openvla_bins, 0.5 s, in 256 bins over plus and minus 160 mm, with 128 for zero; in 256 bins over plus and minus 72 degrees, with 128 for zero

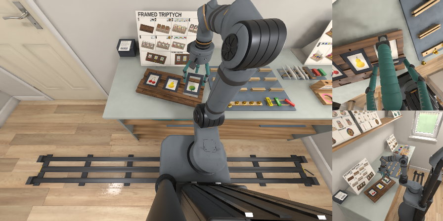R 167 -184 644, 6 48 88, 97 -22 5, 105. Base. Camera 564, 0 -47 -89

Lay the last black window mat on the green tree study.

126 132 136 127 128 128 203 128 128 128
